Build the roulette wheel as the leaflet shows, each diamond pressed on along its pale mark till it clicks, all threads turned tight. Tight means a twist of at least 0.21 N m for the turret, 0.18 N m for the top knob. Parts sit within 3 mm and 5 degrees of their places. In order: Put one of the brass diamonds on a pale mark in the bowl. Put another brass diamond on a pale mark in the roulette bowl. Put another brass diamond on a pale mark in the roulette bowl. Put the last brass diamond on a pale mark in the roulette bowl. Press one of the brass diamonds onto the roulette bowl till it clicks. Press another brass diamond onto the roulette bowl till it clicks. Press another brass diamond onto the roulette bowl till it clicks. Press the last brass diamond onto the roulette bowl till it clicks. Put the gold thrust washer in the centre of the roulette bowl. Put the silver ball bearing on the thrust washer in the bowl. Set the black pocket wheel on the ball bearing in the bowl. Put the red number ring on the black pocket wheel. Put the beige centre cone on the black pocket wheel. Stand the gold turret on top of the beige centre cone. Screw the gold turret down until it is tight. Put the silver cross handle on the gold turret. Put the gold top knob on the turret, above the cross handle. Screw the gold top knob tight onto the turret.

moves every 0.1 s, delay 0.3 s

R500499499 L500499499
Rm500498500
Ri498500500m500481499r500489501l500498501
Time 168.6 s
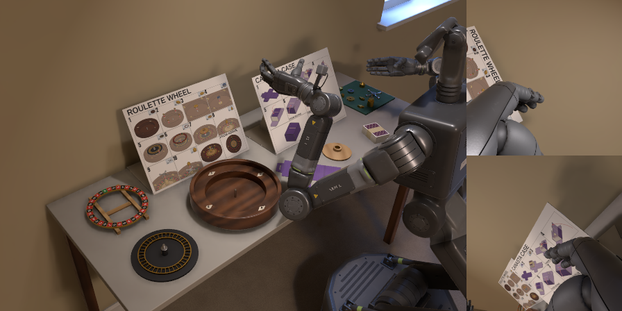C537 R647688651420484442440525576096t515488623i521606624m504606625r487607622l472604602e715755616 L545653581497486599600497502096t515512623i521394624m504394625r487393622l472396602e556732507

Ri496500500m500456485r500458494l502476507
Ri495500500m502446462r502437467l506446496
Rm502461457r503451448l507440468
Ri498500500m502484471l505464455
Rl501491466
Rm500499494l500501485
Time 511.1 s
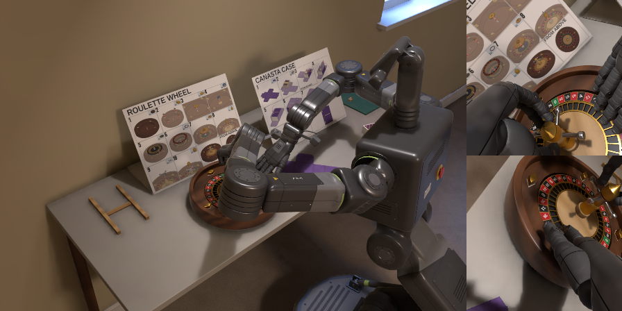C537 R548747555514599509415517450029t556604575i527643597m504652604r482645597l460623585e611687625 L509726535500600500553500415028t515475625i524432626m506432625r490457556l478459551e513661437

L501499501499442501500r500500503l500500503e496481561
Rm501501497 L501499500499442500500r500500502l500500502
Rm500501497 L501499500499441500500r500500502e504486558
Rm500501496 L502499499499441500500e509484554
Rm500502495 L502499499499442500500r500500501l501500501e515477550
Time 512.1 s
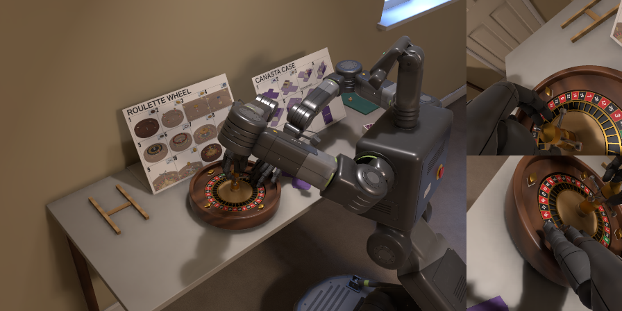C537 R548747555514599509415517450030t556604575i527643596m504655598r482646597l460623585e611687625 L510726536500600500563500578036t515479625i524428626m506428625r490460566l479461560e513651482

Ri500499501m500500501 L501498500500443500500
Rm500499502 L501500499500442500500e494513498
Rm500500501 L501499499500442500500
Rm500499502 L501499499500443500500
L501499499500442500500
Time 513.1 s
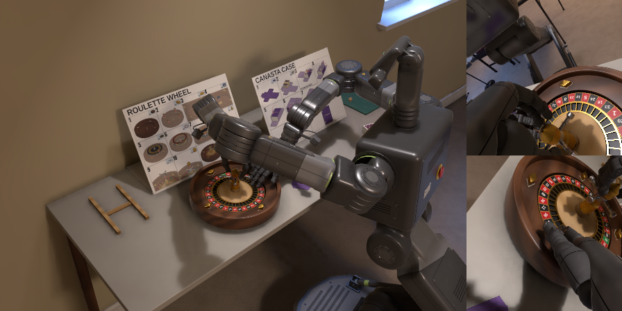C537 R548747555514599509415517450030t556604575i527643597m504654602r482645597l460623585e611687625 L509726536500600499405500531036t515479625i524428626m506428625r490460566l479461560e511657480

L501499499500442501500e502507443
Rm500500499 L501498500501442501500e506505446
Rm500501498 L502498500501445501500e508505453
L502498500501452500500e509502462
L502498501501463500500
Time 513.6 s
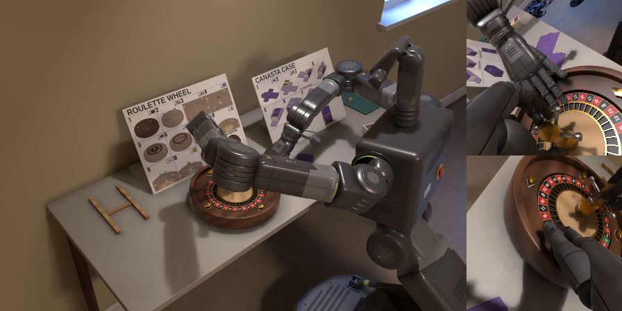C537 R548747555514599509415517450029t556604575i527643597m504652604r482645597l460623585e611687625 L509726535500600499421499439036t515479625i524428626m506428625r490460566l479461560e509658456

Rm500502497 L502498501501479500500
L502499501500492500500
Rm500502496
Rm500502496 L501499500
Rm500502496 L501499500500500500500
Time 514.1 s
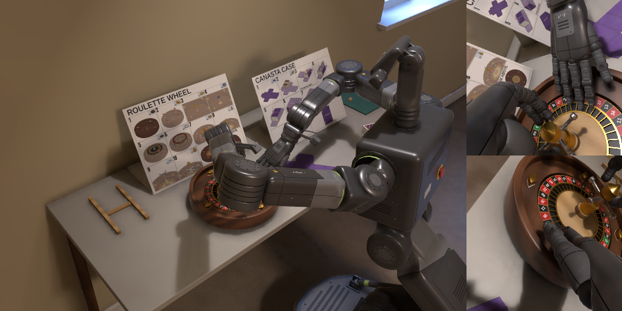C537 R548747555514599509415517450029t556604575i527643597m504653603r482645597l460623585e611687625 L509726536500600500471500404036t515479625i524428626m506428625r490460566l479461560e513658440

Rm500503495
Rm500503493 L502498500t500496500i500504500m500503500
Rm500504492 L503499501t500494500i500506500m500504500
Rm500504491 L503499501i500506500m500504501
Rm500505491 L503499501t500495500i500506500m500504501
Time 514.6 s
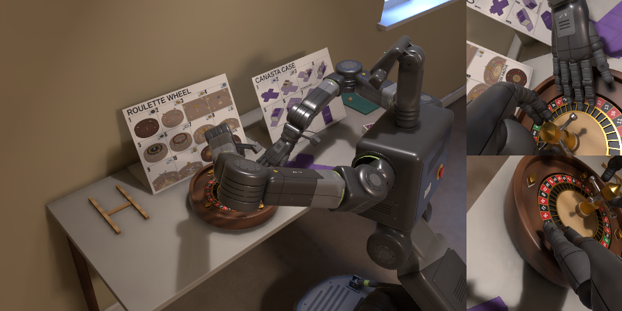C537 R548747555514599509415517450030t556604575i527643597m504654602r482645597l460623585e611687625 L509726536500600500472500404036t515478625i524428626m506428625r490460566l479461560e513658440

Rm500502497 L502499501500501500500t500500499i500506500m500505500
Rm500499503 L502499501500502500500t500501500i500506500m500506500
Rm500496508 L501499500500504500500i500506500m500506500
Rm500497507 L501498500500509500500i500506500m500506500
Rm500497505 L501499500500518501500i499507499m500501499
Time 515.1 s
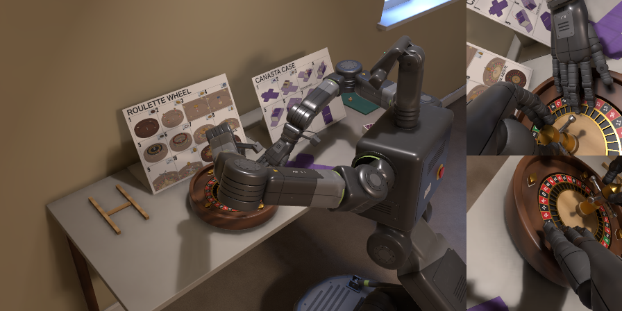C537 R548747555515599509415517450032t556604575i527644597m504657594r482645597l460623585e611687625 L510726536500600500471500404022t515473624i524438626m506435626r490460566l479461560e513657440

L501499500499535501500t500493499i499503499m500502499
L501500500499550500500t500488497i499503498m500504498r500500498l500500498
Rm500497504 L501499500500559499500t500487497i499505498m500506498r500500497
L501499501500562499500t500487497i498507497m499506497r500500497l501500497
Rm500497504 L501499501500562500500t500488497m499507497r500500497
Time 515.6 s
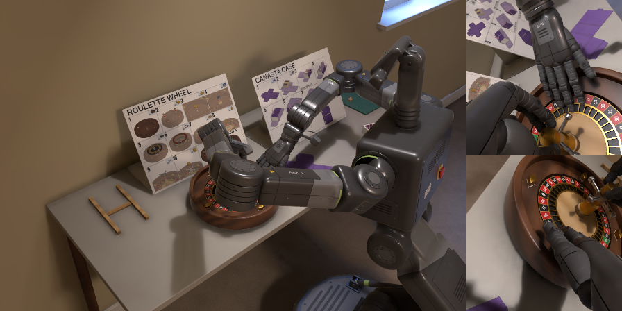C537 R548747555514599509415517449030t556604575i527643597m504655600r482645597l460623585e611687625 L510726536499600499441499419019t515474625i524442626m506439626r490460566l479461560e511661443

Rm500496504 L501499501500562500500r500500497l501499498
L501499500500562500500m500506498r500500497l500500498e503499553
L501499501500562501500
L501499501499561501500t499489497r500499497l500500498e509492542
Rm499497503 L502499501499562501500e513480539
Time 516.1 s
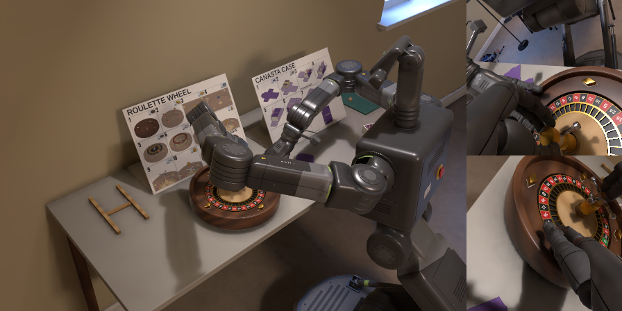C537 R548747555514599509415516449030t556604575i527643597m505654601r482645597l460623585e611687625 L510726536500600500400500509018t516473624i524441626m506439626r490460561l479460556e507667467

Rm499499501 L501499500499562501500r500499497l500499498e515473532
L501499500500562501500e516470524
L501499500500562501500
Rm500501500 L501499500500562501500t499488497r500499499l500499499e509480505
Rm500501499 L501499500500563501500
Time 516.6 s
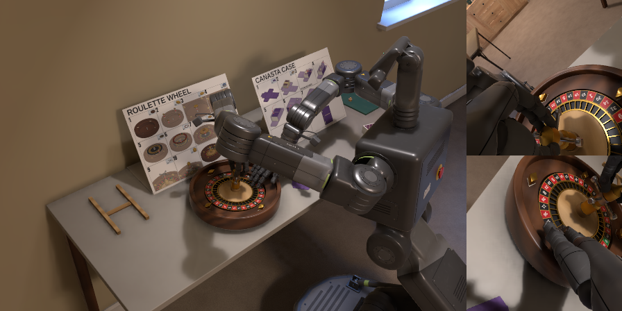C537 R548747555515599509415517449029t556604575i527643597m504652603r482645597l460623585e610688625 L510726536501600500455500590018t515473624i524441625m506439626r490459557l478460553e511660487

Rm500501499 L501499500500562501500
L501499500501562500500
Rm500501498 L501499500501562500500e498489471
Rm500501497 L501499500501562500500e495494462
L501499500501562501500
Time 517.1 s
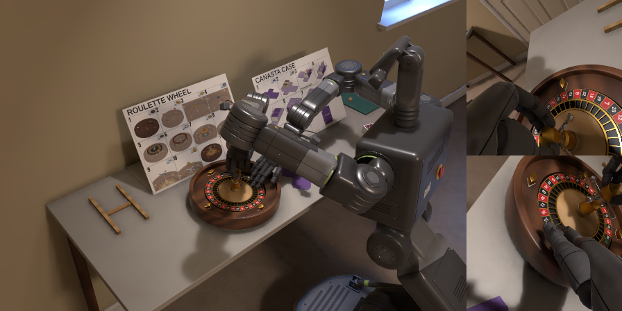C537 R548747555515599509415517449029t556604575i527643597m504652604r482645597l460623585e610687625 L510726536500600499553500585018t515473624i524441625m506440626r490458556l478459551e514651487

Rm500502497 L501499500501562500500
Rm499502496 L502499500501562500500
Rm499502496 L502499500501562500500
Rm499502496 L502499500501561500500t498488497i499506498r499499499
Rm499501496 L502499499501557500500e505518444
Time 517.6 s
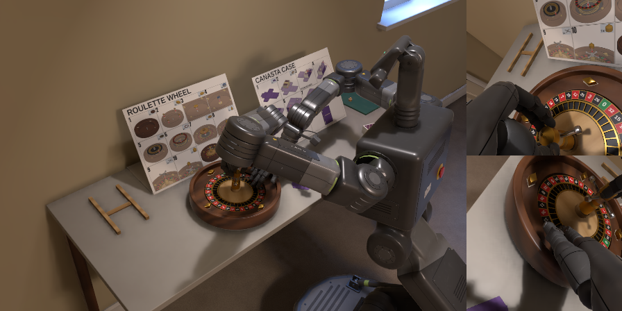C537 R548747555514599509415517449029t556604575i527643597m505652604r482645597l460623585e611687625 L510726536501600499600499498018t515473624i524441625m506440626r490458556l478459551e512649468

Rm499502495 L502499499501552500500
L502498500501546500500
Rm500500499 L501498500501542500500
Rm501499502 L501498500502531500500e503506488
Rm501498504 L501498500502516500500
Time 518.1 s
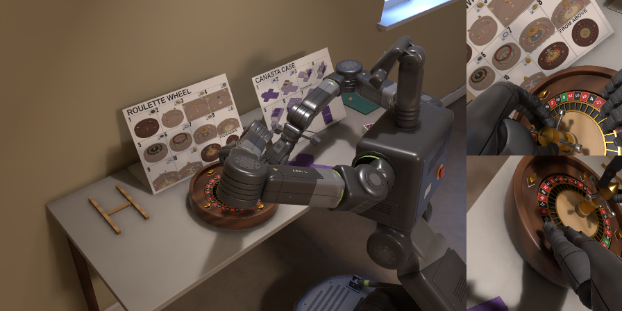C537 R548747555514599509415517450030t556604575i527643597m504654600r482645597l460623585e611687625 L510726536500600499557499418018t514473624i524441625m506439626r489457556l478458551e513657442

Rm500498504
Rm500499502
hold
Rm500500501
hold
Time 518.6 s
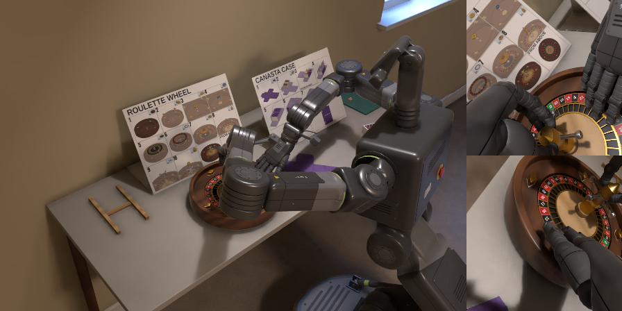C537 R548747555514599509415517449030t556604575i527643597m504653602r482645597l460623585e611687625 L510726536500600500526500403018t514473624i524442625m506439626r489457556l478458551e514660436

Rm500499500 L502498500500501500500
L502498499
Rm500500499r500499501
hold
hold
L501498500500499500500t500494499i500503500m500504499
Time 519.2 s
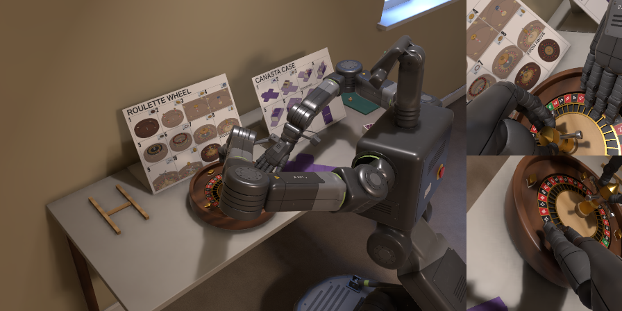C537 R548747555514599509415516449029t556604575i527643597m504653603r482645597l460623585e611687625 L510726536500600500525500403018t514473624i524441625m506439626r489457556l478458551e514660436

Rm500501498 L501498500500498500500t501500500i500500501m500501500
Rm500501498 L501498500499495500500t500501500i500499500m500499500
Rm500501497 L501499500499490500500t500502500i499499499m500499500
Rm500501497 L502499500499478500500t500502500i500498499m500498499e496506507
Rm500501497 L502499500500465500500t500503499i500497499m500498499e492514510
Rm500502496 L501499500500455500500t500507500i500488500m500490499r500501504l500501502e489514522
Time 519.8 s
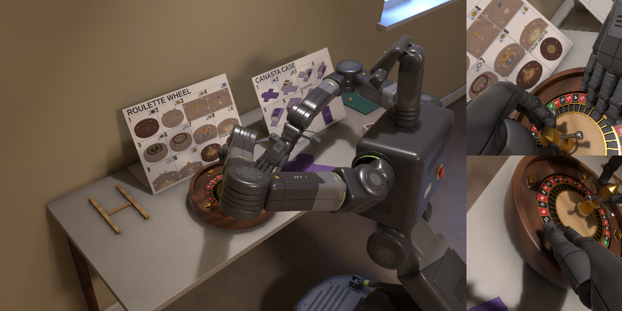C537 R548747555514599509415516449029t556604575i527643597m504653603r482645598l460623585e611687625 L510726536500600500529500404021t514474624i524440626m506437627r489457556l478458551e514660436

Rm500503495 L501499500501448501500t501504500i500487500m500490499l501503503
Rm500503493 L501499501500444501500t501501500i499492499m500494499r500502507l501502505
L502498501500442501500i500499500m500499500l501501503
Rm500505491 L502498501500441500500m500502500r500499503e498483563
Rm500502495 L501499500500442500500r500500502l500500502e502484559
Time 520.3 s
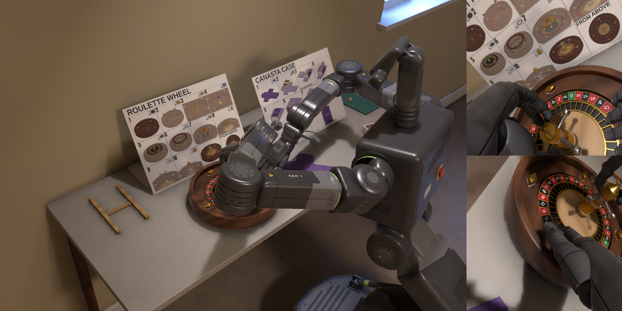C537 R548747555514599509415517450030t556604575i527643597m504654602r482645598l460623585e611687625 L510726535500600500582500442038t514480624i524427625m506426625r490458559l478461554e511663443

Rm499502497 L501499500499442500500i500501500r500500502e506486557
Rm499501499 L501500499499442500500e511483553
Rm500498505 L502500500499442500500r500500501l501500502e514480546
Rm500497506 L501498500500441500500r500501501e515483540
Rm501497505 L501498500500441500500
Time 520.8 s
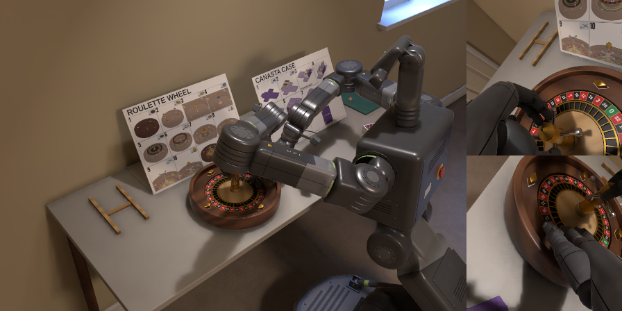C537 R548747555514599509415517450031t556604575i527644597m504657595r482645597l460623585e611687625 L510726536500600500594500535036t515479624i524428625m506428625r490459565l478461558e509656471

L500498499500442500500
Rm500499502 L500499499500443500500
Rm500498502 L501500499500443500500e498512509
Rm500498503 L501500499500443500500
Rm500497504 L501499499500442500500
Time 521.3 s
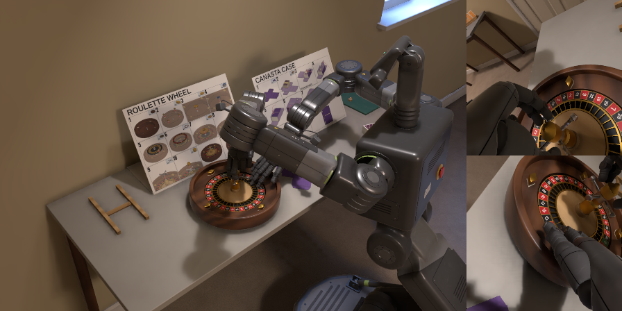C537 R548747555514599509415517450030t556604575i527643597m504655599r483645597l460623585e611687625 L510726536500600500523500597036t515479624i524428625m506428625r490460566l479461560e514652488

L501499499500442500500
Rm500497504 L500499499500442500500e492506480
Rm500497504 L500499499501443500500
L501499499501443500500
Rm500496504 L501498500501443500500
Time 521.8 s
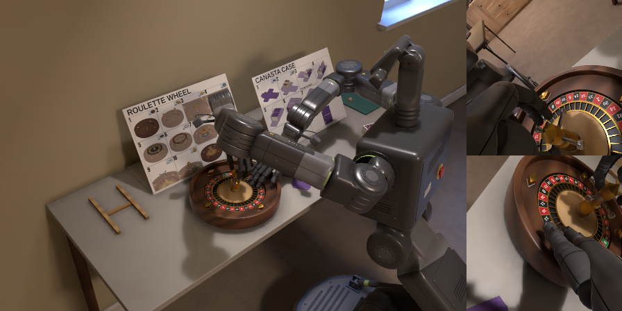C537 R548747555514599509415517450030t556604575i527643597m504655601r483645598l460623585e611687625 L510726536500600499433500574036t515479624i524428625m506428625r490460566l479461560e512658487

Rm500496505 L501499499500442500500e497496455
Rm500497503 L501499499500443500500e499499449
Rm500498502 L502498499500442501500
Rm500499500 L502500499500443500500e504503447
L501498500501443501500e507504448
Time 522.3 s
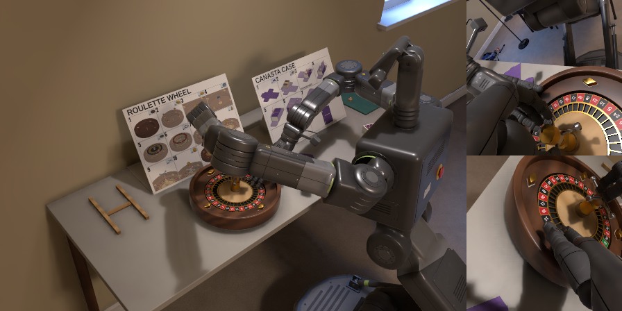C537 R548747555514599509415517450029t556604575i527643597m504653603r483645598l460623585e611687625 L510726536500600499401500487036t515479624i524428625m506428625r490460566l479461560e509658470

Rm500501498 L502499500501447500500e507509455
Rm500501497 L502498501501454500500e508503466
Rm500501497 L502498501501467500500
Rm501501497 L502498501500483500500
Rm501501496
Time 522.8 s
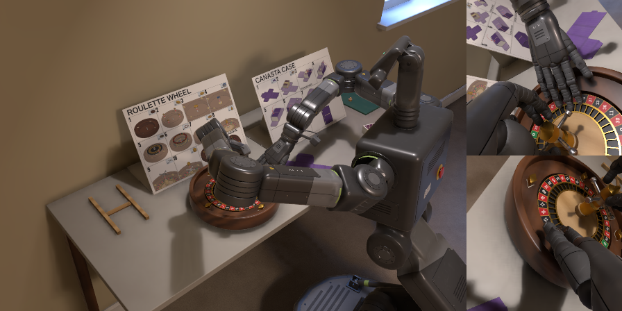C537 R548747555514599509415517449029t556604575i527643597m504651605r482645598l460623585e611687625 L510726536500600500451500413036t515479624i524428625m506428625r490460566l479461560e511659445

Rm500501496
Rm500501496
Rm500500498
Rm500498503
Rm500499503 L500499500t500496500i500505500m500505500
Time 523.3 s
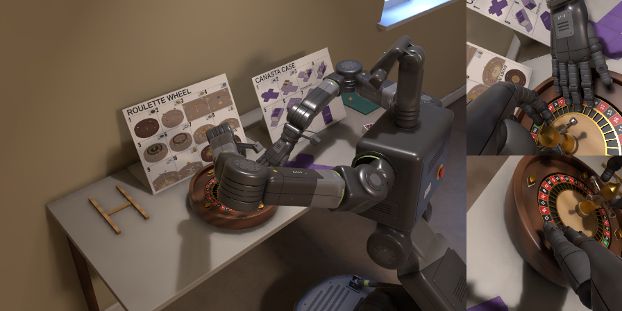C537 R548747555514599509415517450029t556604575i527643597m505653601r482645597l460623585e611687625 L510726536500600500472500404036t515479624i524428625m506428625r490460566l479461560e513658440

Rm500499503 L499499500
Rm499500500 L498499500t500496500i500505500m500505500
Rm499499502 Lt500497500i500505500m500505500
L501499500500501500500t500497500i500505500m500505500
L502499500500502500500t500497500i500506500m500505500
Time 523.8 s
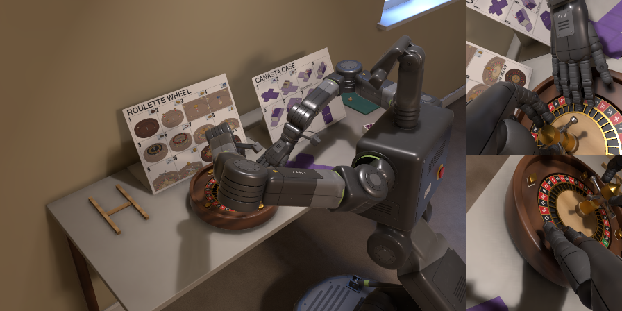C537 R548747555514599509415517450029t556604575i527643597m505653602r482645597l460623585e611687625 L510726536500600500471500404028t515476624i524432625m506432625r490460566l479461560e513658440

Rm500501500 L502499500500506500500t500497500i500506500m500505500
L501499500500511500500t500499500i499502500m500501500
Rm500501499 L501499500500523501500t501494499i499502499m500502499r500500499l500500499
Rm500501499 L501499500500540501500t501489498i499504498m500503498r500500497l501500497
L501499500500554500500t500489497i499506497m500504497
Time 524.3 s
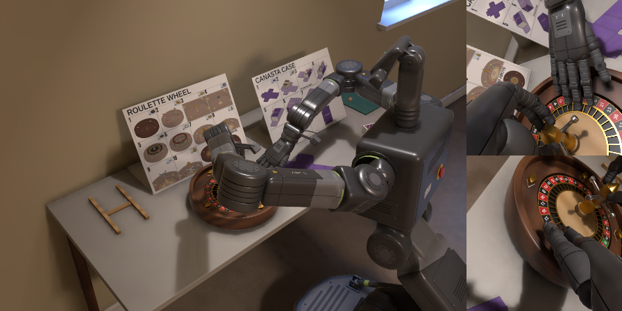C537 R548747555514599509415517450030t556604575i527643597m504654602r482645597l460623585e611687625 L509726536500600500466500406020t515473624i524439626m506438626r490460566l479461560e513659440

L501499500500560499500t500489497i499508498m500507498r500500497l501499497
L501499500500561500500r500500497l501500497
L502498500500562500500l500500498
Rm500500499 L502498500500562500500r500500497l500500498e500500557
L501499500499562500500
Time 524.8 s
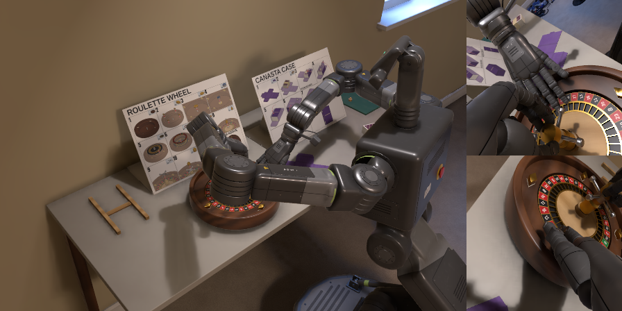C537 R548747555514599509415517449030t556604575i527643597m505654602r483645597l460623585e611687625 L509726536500600500411500454018t516471624i524438626m506438625r490460562l479461556e508665453

L501499499499561501500t499489497r500499497l500499498
Rm500499500 L501499500500562501500e510488540
Rm500499501 L501499500500562501500e514475536
L500498500499561501500r500499499l500499499e515473530
L500499499499561501500e514474519
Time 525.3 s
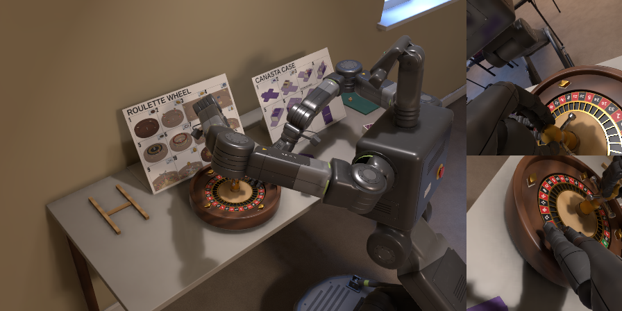C537 R548747555514599509415517449030t556604575i527644597m505654601r483645597l460623585e611687625 L510726536500600500415500553018t516472624i524438626m506439626r490460558l479460553e508666478

Rm500500501 L500499499500562501500
Rm500500501 L500499499500561500500r500499499l500499499e507480498
L500499499500562500500
L500499500500562500500
Rm500501499 L501499500500561500500
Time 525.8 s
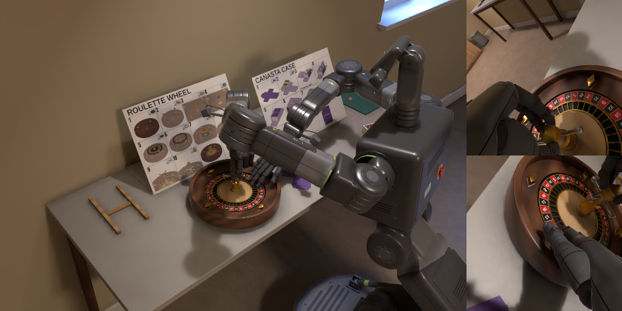C537 R548747555514599509415517449030t556604575i527644597m505654601r483645597l460623585e611687625 L509726536500600500501500600018t515472624i524439626m506439626r490459557l478459551e513655489

L501499500500560500500
L501499500500561500500
Rm499499501 L501499500501562500500
Rm499499500 L501499499501561500500
L501499499500561500500
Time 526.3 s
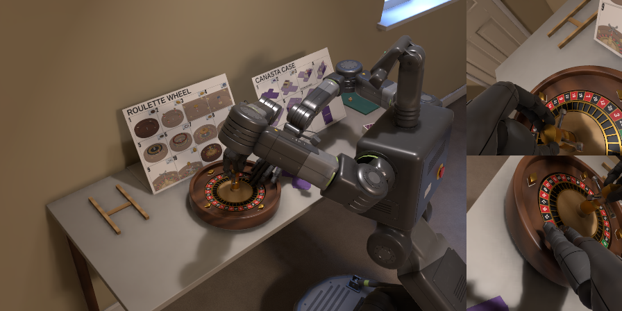C537 R548747555515599509415517449030t556604575i527644597m505655601r483645598l460623585e611687625 L509726536500600499586500551018t515472624i524439626m506439626r490458556l478458551e513649480

L501499499500561500500
Rm500499501 L501499500500559500500e504516441
Rm500500501 L501499500500555500500
Rr500500499 L501499500500549500500
L501499500500544500500
